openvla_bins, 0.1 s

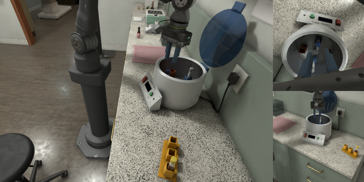R 150 -144 660, -6 76 64, -64 -52 56, 31. Camera 526, 6 -76 -65

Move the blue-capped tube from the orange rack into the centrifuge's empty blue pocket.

128 126 126 128 128 128 73
